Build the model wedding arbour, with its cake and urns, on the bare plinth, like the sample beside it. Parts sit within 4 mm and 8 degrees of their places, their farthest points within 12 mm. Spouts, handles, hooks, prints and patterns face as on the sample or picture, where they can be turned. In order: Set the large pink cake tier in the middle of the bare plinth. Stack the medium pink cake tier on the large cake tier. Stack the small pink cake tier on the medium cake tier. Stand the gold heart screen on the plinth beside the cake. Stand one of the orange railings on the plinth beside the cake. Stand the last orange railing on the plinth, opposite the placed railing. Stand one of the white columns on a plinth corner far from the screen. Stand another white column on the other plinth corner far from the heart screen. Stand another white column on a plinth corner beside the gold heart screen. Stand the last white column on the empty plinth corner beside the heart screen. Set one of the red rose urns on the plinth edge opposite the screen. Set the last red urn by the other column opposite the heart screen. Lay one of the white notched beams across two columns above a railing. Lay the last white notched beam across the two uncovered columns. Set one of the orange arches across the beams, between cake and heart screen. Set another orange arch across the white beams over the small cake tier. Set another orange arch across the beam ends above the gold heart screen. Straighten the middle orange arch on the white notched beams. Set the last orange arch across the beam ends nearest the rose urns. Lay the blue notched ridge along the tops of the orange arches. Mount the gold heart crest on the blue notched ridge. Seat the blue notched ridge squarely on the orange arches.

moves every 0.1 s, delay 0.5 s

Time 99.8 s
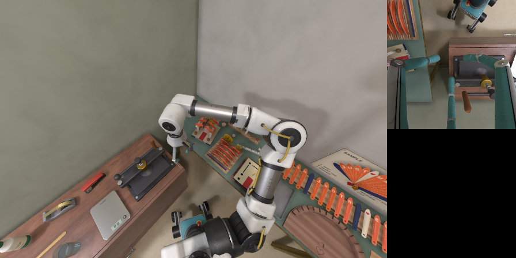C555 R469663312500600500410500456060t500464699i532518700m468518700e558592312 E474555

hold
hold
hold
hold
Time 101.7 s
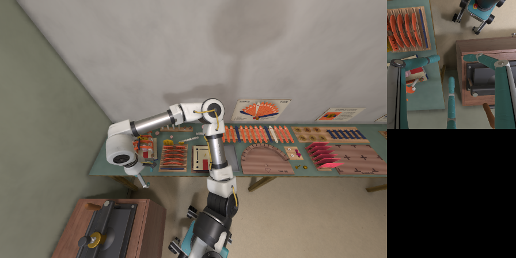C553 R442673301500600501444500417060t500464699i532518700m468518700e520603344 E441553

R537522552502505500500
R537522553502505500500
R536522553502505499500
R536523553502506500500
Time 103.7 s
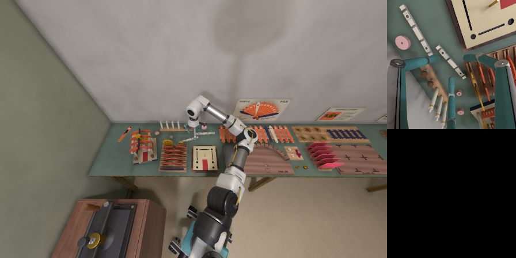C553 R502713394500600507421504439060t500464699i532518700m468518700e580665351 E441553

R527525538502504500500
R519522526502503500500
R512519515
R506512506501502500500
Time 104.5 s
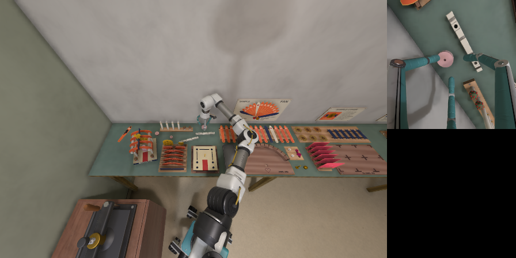C553 R524731428500600510414505449060t500464699i532518700m468518700e580666351 E441553

hold
R500498498
R500497498
hold
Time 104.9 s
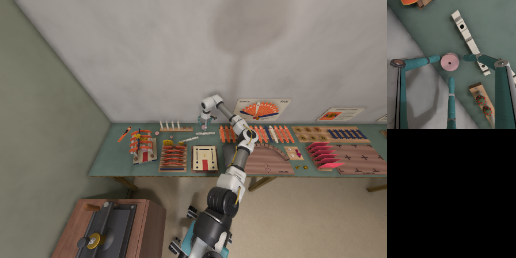C553 R525734429500599510414505450060t500464699i532518700m468518700e580666351 E441553

hold
R500498498
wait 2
R500499499
R500501500
R500502501501499500500
R500503502
R500503501501500501500
R500503501501500501500
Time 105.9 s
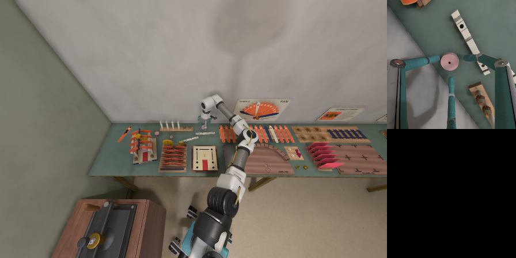C553 R525733429500599510414505450060t500464699i532518700m468518700e580666351 E441553

R500504501
R500504500501500500500
R500504499
R500504498501500500500
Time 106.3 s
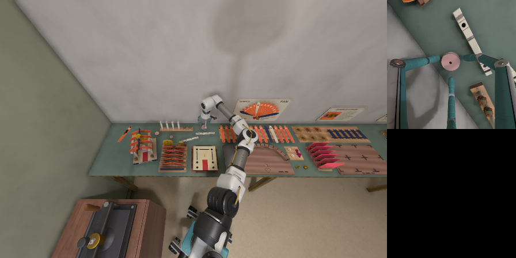C553 R525735430500599511414506450060t500464699i532518700m468518700e580666351 E441553

R500505498
R500505498
R500505498
R500504498
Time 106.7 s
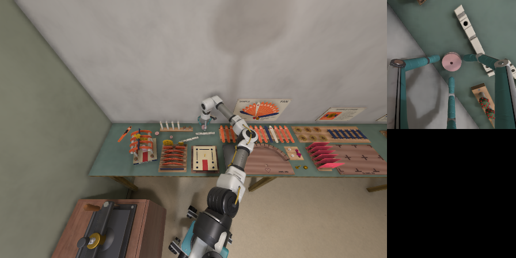C553 R524736431500599512414506450060t500464699i532518700m468518700e580666351 E441553

R500504498
R501504498
R501505498
R501505498
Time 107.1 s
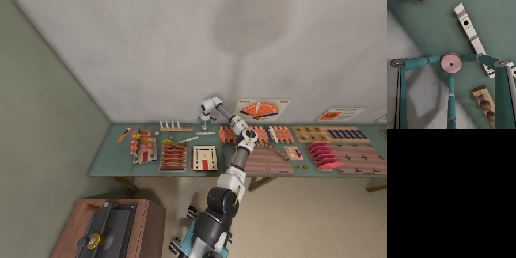C553 R524739431500599512414506450060t500464699i532518700m468518700e580666351 E441553

R500504498
R501498499
R501497499
hold
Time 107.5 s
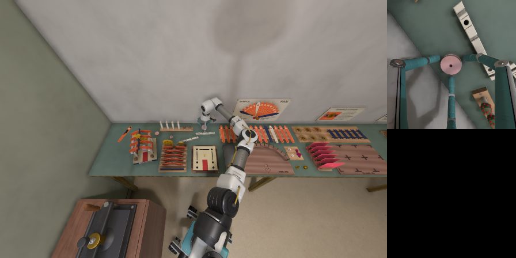C553 R524741431500599512414506450060t500464699i532518700m468518700e580666351 E441553

hold
hold
hold
Rt500505500i496498500m504497500
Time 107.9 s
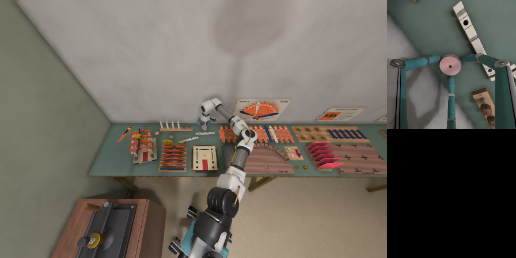C553 R524741431500599512414506450059t500464699i531518699m468518700e580666351 E441553

hold
Rt500505500i496497500m505497500
Rt500505500i496497500m505498500
Rt500505500i496497500m505498500
Rt500505500i496498500m505498500
Rt500501500i499500500m501500500
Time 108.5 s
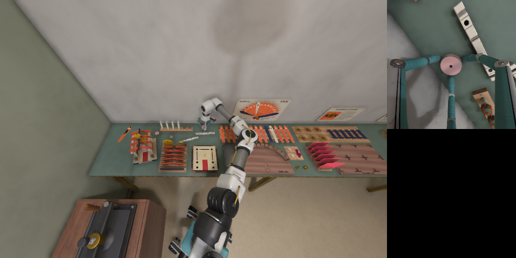C553 R524741431500599512414506450055t500467699i530517700m470517700e580666351 E441553

Rt500504499i494497498m506496498
Rt500509497i488493496m512492496
Rt500513497i483490495m517490495
Rt500512497i485491496
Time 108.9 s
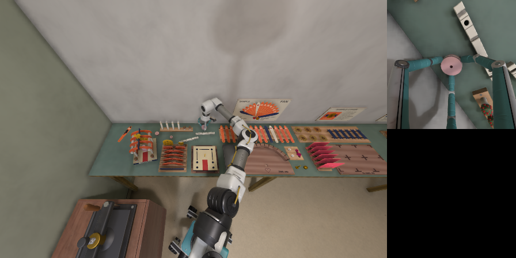C553 R524741431500599512414506450044t500472699i526515700m475514700e580666351 E441553

Ri485491496
Rm516490495
hold
hold
R500490497
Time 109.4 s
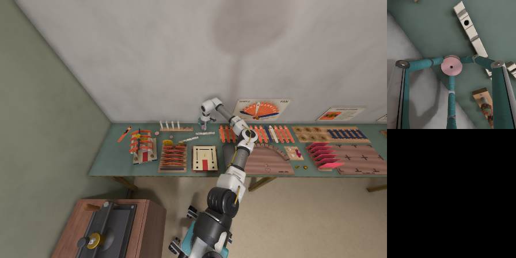C553 R524741431500599512414506450041t500474699i524514699m477514699e580666351 E441553

R500482496500499500500
R500472490500498500500
R500466482500496500500
R500465470500496500500
R500467459500495500500
R499473447500495500500
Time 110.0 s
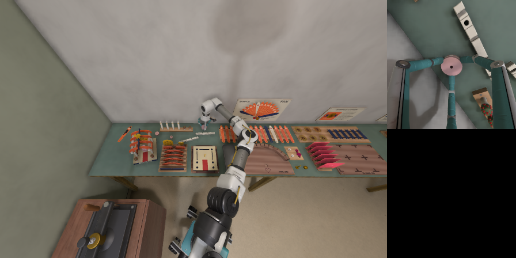C553 R524740431500599512414506450040t500474699i524513699m477514699e580666351 E441553

R499478440500494500500
R499483435500495500500
R499485433499494500500
R499487432499494500500i485493496e523503479
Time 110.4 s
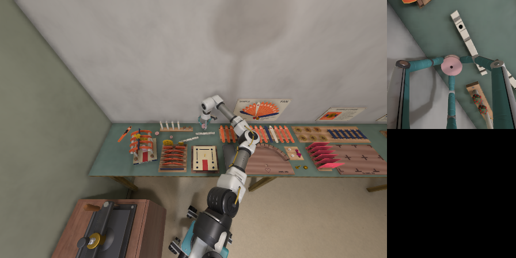C553 R524731426499599512416506447040t500474699i524513699m477514699e583668349 E441553

R499488432499494499500e526492478
R499488432499494499500e526485478
R498488432499494500500
R498489432499494500500
